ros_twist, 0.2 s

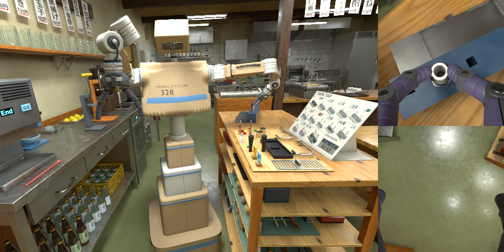R 488 -283 1139, 0 0 -100, 0 100 0, 126, tips 0 -74 146, 0 74 147. L -131 640 977, -57 -30 -77, -47 88 0, 14, tips 0 14 146, 0 -17 146. Base. Camera 1200 -194 1296, -93 21 -30, 23 97 -4

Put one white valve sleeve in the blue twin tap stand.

right_twist: {linear: {x: 0.000, y: 0.000, z: 0.000}, angular: {x: 0.00, y: 0.00, z: 0.00}}
right_gripper: {position: 0.126}
right_thumb: {thumb_x: 0.000, thumb_y: 0.000, thumb_z: 0.000}
right_index: {index_x: 0.000, index_y: 0.000, index_z: 0.000}
left_twist: {linear: {x: 0.000, y: 0.000, z: 0.000}, angular: {x: 0.00, y: 0.00, z: 0.00}}
left_gripper: {position: 0.016}
left_thumb: {thumb_x: 0.000, thumb_y: 0.042, thumb_z: 0.013}
left_index: {index_x: 0.000, index_y: -0.058, index_z: 0.018}
cmd_vel: {linear: {x: 0.000, y: 0.000}, angular: {z: 0.00}}
